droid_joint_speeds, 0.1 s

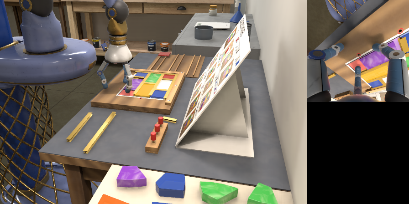R joints 5 28 -2 135 -1 19 -30, 366 -43 32, -4 -2 -100, 91 42 -5, 81, tips 0 -47 147, 40 25 147, -44 26 147. Torso joints 586. Base. Camera 739 -929 435, -24 86 -45, 97 26 -2

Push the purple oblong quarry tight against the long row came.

[-0.12, -0.02, 0.00, 0.08, 0.01, -0.05, 0.11, 0.44, 0.000, 0.000, 0.000, -0.002, -0.009, -0.001, 0.000, 0.000, 0.000, 0.000, 0.000, 0.000, 0.00]
